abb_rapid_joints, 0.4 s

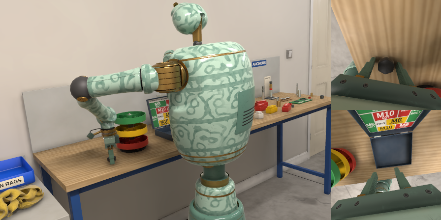R joints 114 63 -105 124 -115 106 -139, 381 -273 242, 0 0 -100, -26 -97 0, 48. L joints 94 34 -124 99 100 -66 135, 438 190 18, 0 0 -100, 76 -65 0, 58. Torso joints 384. Base. Camera -601 1148 532, 58 -79 -21, -81 -58 -8
T_ROB_R: MoveAbsJ [114.1,63.0,-105.0,124.2,-115.1,105.6,-138.6], vmax, fine, tool0;
T_ROB_R: g_MoveTo 47.7;
T_ROB_L: MoveAbsJ [93.7,34.4,-124.1,99.4,100.3,-65.5,134.6], vmax, fine, tool0;
T_ROB_L: g_MoveTo 57.6;
Set_torso [383.8];
Set_base [0.0,0.0,0.0];

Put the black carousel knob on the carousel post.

T_ROB_L: MoveAbsJ [93.6,34.4,-124.1,99.3,100.4,-65.6,134.5], vmax, fine, tool0;
T_ROB_L: g_MoveTo 30.2;
Set_base [0.0,0.1,0.0];
